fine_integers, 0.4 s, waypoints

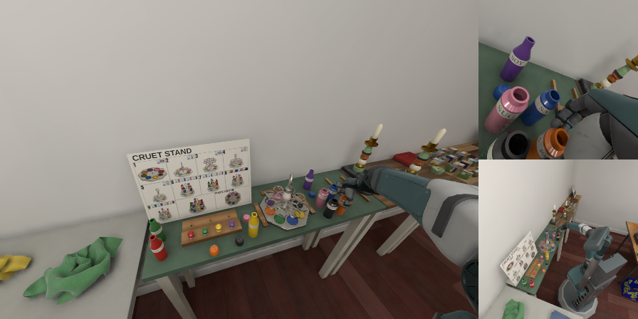R 613 42 76, 0 0 -100, 100 5 0, 43, tips 15 18 124, 24 75 125, 6 75 125. Base. Camera 19 214 571, 74 38 -55, 46 -89 0
61325,4191,7619,21657,22747,-3,4253,1508,1790,12432,2367,7539,12522,632,7546,12489,0,0,0

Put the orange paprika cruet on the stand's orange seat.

61335,4167,7515,21655,22755,4,3326,1508,2290,12432,2367,7039,12522,632,7147,12489,6,0,0
